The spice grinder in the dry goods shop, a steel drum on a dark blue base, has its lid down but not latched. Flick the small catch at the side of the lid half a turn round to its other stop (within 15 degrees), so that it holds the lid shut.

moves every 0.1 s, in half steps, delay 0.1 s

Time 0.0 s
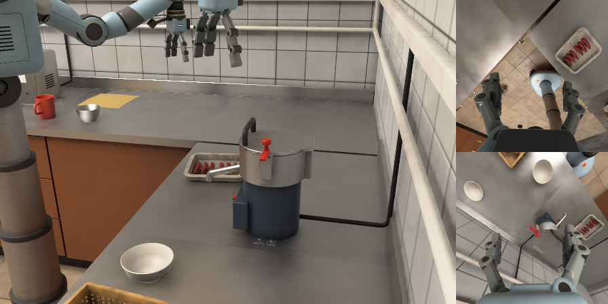C523 R495546472500600500450500587104e437477419 L456579664501600500550500413104e390548626

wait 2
R504502498502502498500
R513508495504502496500
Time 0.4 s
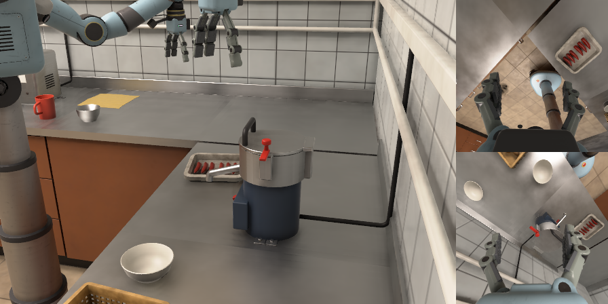C523 R495546472500600500450500587104e437477419 L456579664501600500550500413104e390548626

R521516492507504495500
R527524490507506493500
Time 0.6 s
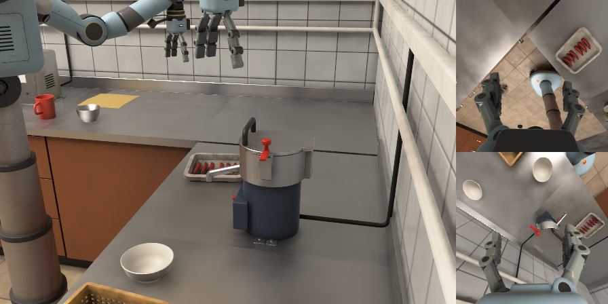C523 R496546472501600501451500587104e437481418 L456579664501600500550500413104e390548626

R533530491509508491500 L498498500
R537536493511510489500e505600486
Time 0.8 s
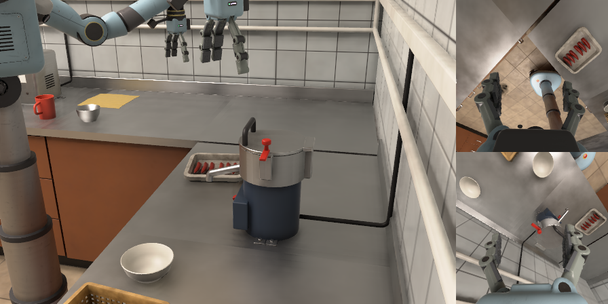C523 R498548471503600504452498588104e437486416 L456579664501600500550500413104e390548626

R540544500513512489500e506614497
R542552506513514489500
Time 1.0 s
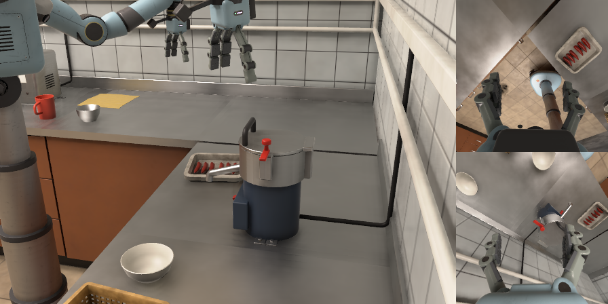C523 R502552470507599507455496589104e437497415 L456579664501600500550500413104e390548626

R541558514511516491500
R538560524511516493500
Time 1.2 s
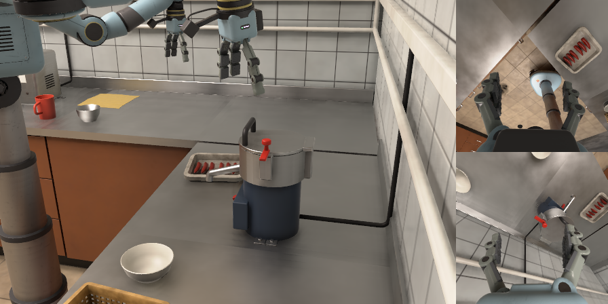C523 R508559470512598513460492591104e437508415 L456579664501600500550500413104e390548626

R535562535513514493500
R528560543511512495500
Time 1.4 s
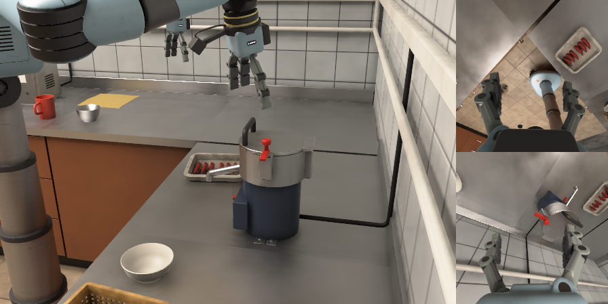C523 R512566473515597517466489593104e439523419 L455579664501600500550500413104e390548626

R524556548508512497500
R519548550508512499500
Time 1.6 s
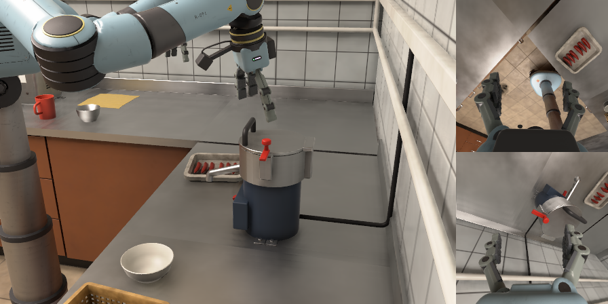C523 R515573477517596520470485594104e440534424 L456579664501600500550500413104e390548626

R514540549508508501500
R508532543506506501500
